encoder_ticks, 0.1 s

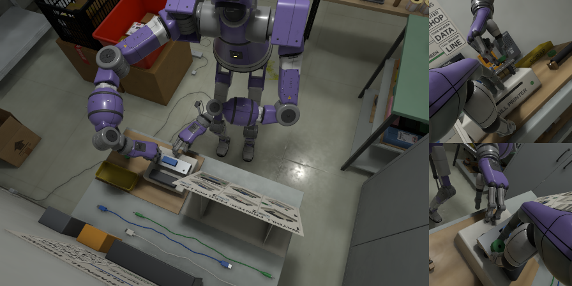R joints 105 48 -89 68 124 -79 -93, 527 -240 110, 1 1 -100, -26 97 1, 11, tips 16 29 124, 15 65 125, 7 45 63, -10 42 56. L joints 60 14 -79 109 -22 -61 65, 446 -152 52, 45 -26 -85, -73 44 -52, 60, tips 15 -9 124, 24 -85 126, 6 -85 125, -10 -40 66. Torso joints 430. Base. Camera 887 151 1086, -43 -15 -89, -22 97 -6
3246,2599,1035,2819,3459,1144,995,11,16,29,124,15,65,125,7,45,63,-10,42,56,2733,2212,1145,3283,1798,1355,2789,60,15,-9,124,24,-85,126,6,-85,125,-10,-40,66,430,0,0,2048

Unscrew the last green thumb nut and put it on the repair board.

3271,2484,999,2667,3444,962,740,0,16,39,121,17,53,122,7,45,63,-10,42,56,2733,2211,1143,3274,1812,1355,2787,46,15,-9,124,24,-85,126,6,-75,125,-10,-41,66,431,0,0,2048
